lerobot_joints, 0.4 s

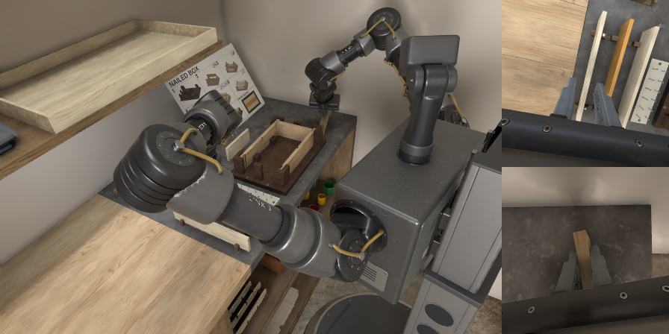R joints 126 30 -139 109 -78 -5 43, 552 -422 846, 25 -52 -82, -90 -43 0, 15. L joints 150 39 -126 127 -69 24 3, 451 299 972, 26 6 -97, 21 -98 0, 26. Torso joints 536. Base. Camera -153 655 1589, 58 -53 -62, -72 -69 -9
{"right_j1.pos": 126.2, "right_j2.pos": 29.8, "right_j3.pos": -138.9, "right_j4.pos": 109.3, "right_j5.pos": -78.1, "right_j6.pos": -4.9, "right_j7.pos": 43.4, "right_grip.pos": 14, "left_j1.pos": 150.5, "left_j2.pos": 38.9, "left_j3.pos": -126.3, "left_j4.pos": 127.3, "left_j5.pos": -68.9, "left_j6.pos": 23.8, "left_j7.pos": 2.9, "left_grip.pos": 23, "t1.pos": 535.9, "forward.pos": 0.0, "left.pos": 0.0, "turn_left.pos": 0.0}

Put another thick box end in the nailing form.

{"right_j1.pos": 134.3, "right_j2.pos": 30.1, "right_j3.pos": -136.8, "right_j4.pos": 109.9, "right_j5.pos": -77.2, "right_j6.pos": 0.8, "right_j7.pos": 33.6, "right_grip.pos": 0, "left_j1.pos": 150.6, "left_j2.pos": 38.9, "left_j3.pos": -126.3, "left_j4.pos": 127.2, "left_j5.pos": -69.0, "left_j6.pos": 24.0, "left_j7.pos": 2.9, "left_grip.pos": 23, "t1.pos": 534.8, "forward.pos": 0.0, "left.pos": 0.0, "turn_left.pos": 0.0}
